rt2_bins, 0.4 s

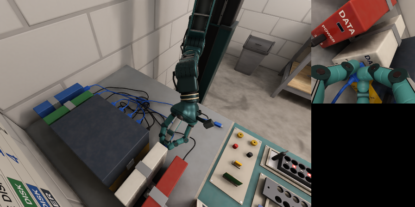R 546 156 99, 84 -3 -54, 25 -86 44, 4, tips 0 -15 153, -1 -1 144, -13 8 152. Base. Camera 740 236 542, -53 -36 -77, -59 81 3

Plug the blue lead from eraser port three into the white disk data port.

0 129 128 128 128 128 128 255 128 128 128 128 128 128 128 128 128 128 128 128
